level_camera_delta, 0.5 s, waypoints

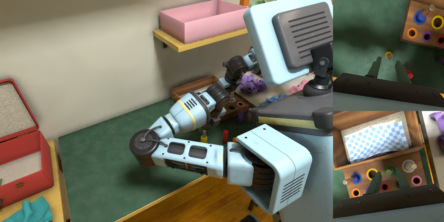R 251 653 929, -17 93 33, 90 1 44, 39. L 126 651 680, -12 96 24, 90 0 44, 39. Base. Camera 762, -4 63 78, 100 7 0

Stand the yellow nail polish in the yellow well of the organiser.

R503476494500500500500 B500500500
